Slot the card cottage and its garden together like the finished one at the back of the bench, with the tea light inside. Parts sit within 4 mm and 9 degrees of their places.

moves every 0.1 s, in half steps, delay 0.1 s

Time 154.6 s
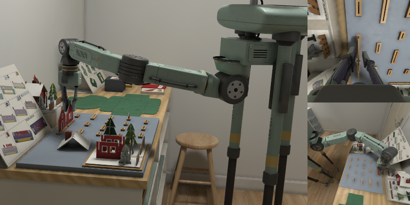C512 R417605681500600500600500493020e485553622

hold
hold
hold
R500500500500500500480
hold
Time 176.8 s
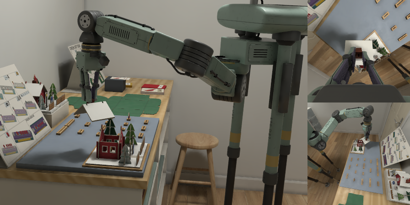C512 R452574601499600500574500568018e532534567

R531500486499538499500
R530500488499536499500e526508486
R531502486500538500500e527510485
R533502485500538500500e528512483
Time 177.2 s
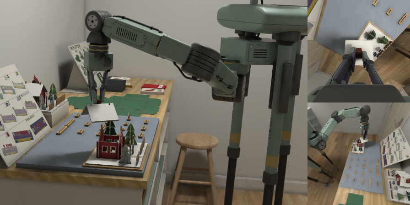C512 R458574598499600500589501545018e537537564

R533504485500538500500e527512485
R531508486500536500500e527514485
R533512488501536499500e533504488
R531518486500538497500e540496489
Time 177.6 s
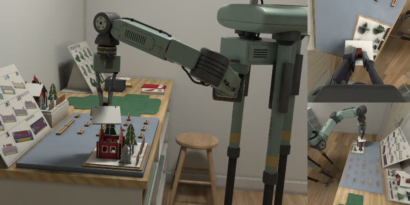C512 R465575595499600500598501519018e544540560

R530532488499536499500e533510488
R526546489500530500500e527526485
R514548494500518500500e520528486
R506540497e509522492
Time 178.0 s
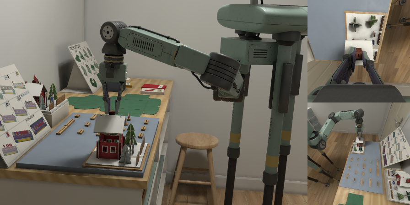C512 R471583592500600500600500495018e551542557

R500524500e501512496
hold
hold
hold
R501506501501500501500
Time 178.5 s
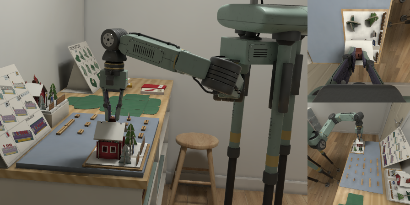C512 R471587592500600500600500494018e552545556

R501514501
R501512501
R500504500501500499500
hold
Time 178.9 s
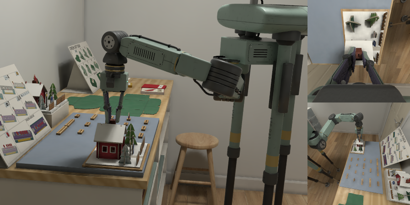C512 R471589593499600500600501494018e552546556

hold
R500510500
R499518499
R499514499
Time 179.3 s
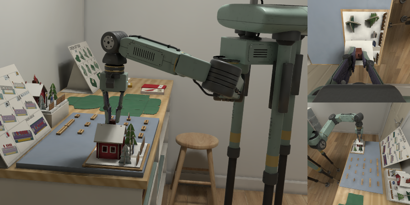C512 R471589593500600501600501494018e552547556

hold
hold
R500500500500500500510
hold
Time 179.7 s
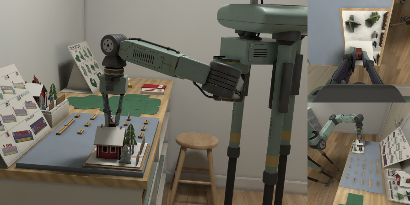C512 R471591592500600501600500494018e552548555

hold
hold
hold
hold
R500486506500500500492
